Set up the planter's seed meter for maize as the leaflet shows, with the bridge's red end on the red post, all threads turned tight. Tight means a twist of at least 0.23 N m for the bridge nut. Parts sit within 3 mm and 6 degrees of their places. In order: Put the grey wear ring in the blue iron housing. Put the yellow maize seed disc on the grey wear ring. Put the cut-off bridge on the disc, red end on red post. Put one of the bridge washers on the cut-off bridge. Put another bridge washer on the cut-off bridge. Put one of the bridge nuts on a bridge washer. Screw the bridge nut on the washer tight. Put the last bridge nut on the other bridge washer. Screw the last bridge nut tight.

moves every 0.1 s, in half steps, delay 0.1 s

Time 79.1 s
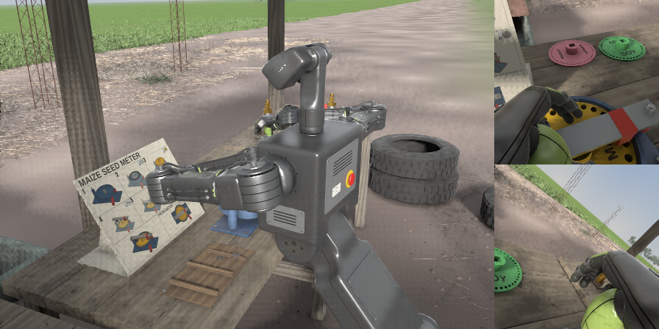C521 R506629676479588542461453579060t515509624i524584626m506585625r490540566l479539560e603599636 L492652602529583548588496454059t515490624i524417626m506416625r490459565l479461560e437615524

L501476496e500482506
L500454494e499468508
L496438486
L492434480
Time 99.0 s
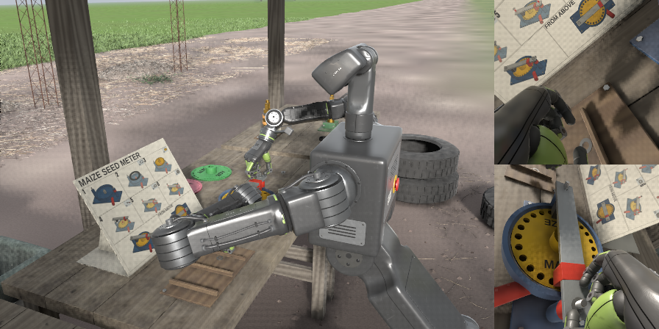C521 R504653627511599498420507441018t517525607i517573606m507544574r490541563l478540557e589590638 L471671530500600500590500457018t516476606i517430607m506457574r490460566l478461560e457617451

Ri500500502r500500502
Ri500499502l501500501
Ri500498502r500499501
R503496499r500499501l501499501 L501500496
R504478499i500498502 L504512493
R508460503503502503500 L506524489
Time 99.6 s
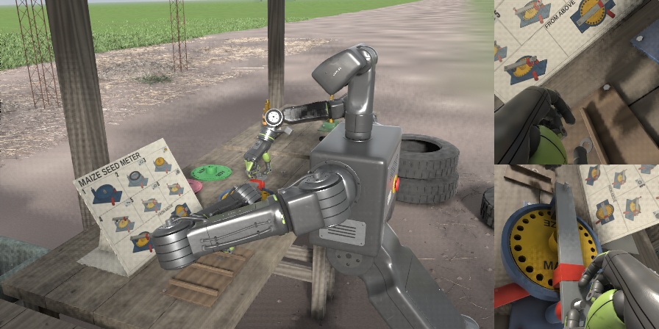C521 R503652627510599498420507441017t517525607i517571608m507544574r490541565l479540559e589590638 L471671530500600500590500457018t516476606i517430607m506457574r490460566l478461560e457617451

R515468507508504513500i500498499 L505528491
R525490513511506523500 L502522494
R538498524516510527500 L501512496
R548496533521512524500
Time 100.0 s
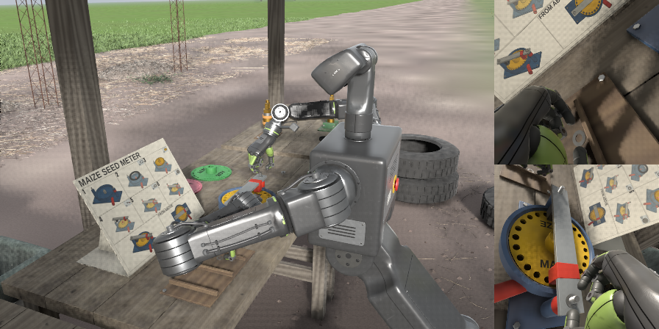C521 R506647630502600502418503443015t517526607i517569608m507544574r490540566l479539559e597593636 L471676529500600500590500457018t516476606i517430607m506457574r490460566l478461560e458620450

R552496539523512520500
R552498541518514517500e571544465 Lt501500500i500500501
R553510543510516508500e560540467
R552526545502518501500e543532472
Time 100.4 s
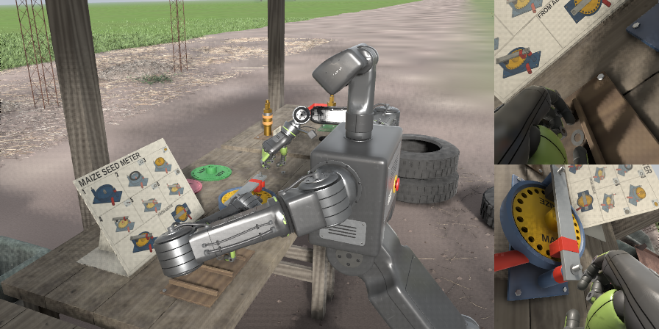C521 R516647639487598518412497452015t517526607i517568608m507544574r490540566l479539559e615602630 L472677529500600500590500457018t517476606i517430607m506457574r490460566l478461560e458620450

R537548536491520495500
R518566521482518490500 L501502498
R509576511479516487500
R504574508480516489500
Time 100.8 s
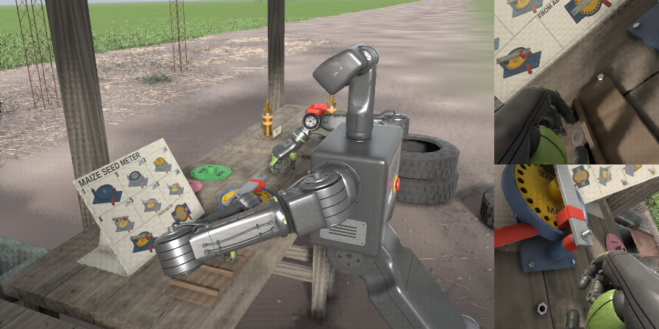C521 R524657646492599514407497464015t517526607i517568608m507544574r490540566l479539559e620605626 L472677529500600500590500457018t517476606i517430607m506457574r490460566l478461560e458620450

R504566506482514492500
R505552504485512493500
R502528501
hold
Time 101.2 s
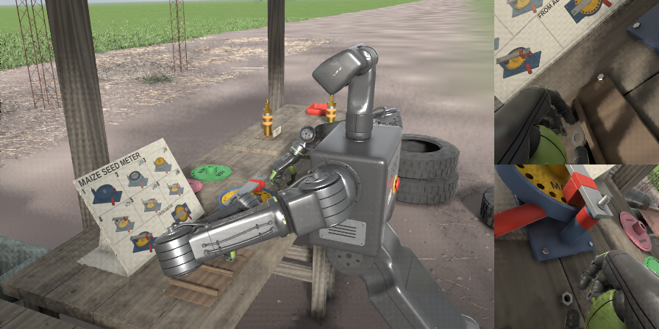C521 R526672648500600501403500475015t517526607i517568608m507544574r490540566l479539559e615602630 L471677529500600500590500457017t517476606i517431607m506457574r490460566l478461560e458620450

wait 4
R501496498 Li499499502
hold
hold
hold
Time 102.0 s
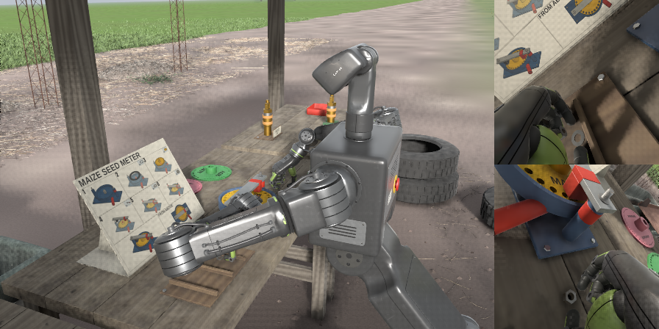C521 R526673648500600500403500475015t517526607i517568608m507544574r490540566l479539559e614602630 L471676529500600500590500457017t517476606i517431608m506457574r490460566l478461560e458620450

Lt500495500i500505501
Li500505500
Li501505500
Lt500498500i501505500
Lt500498500i500505500
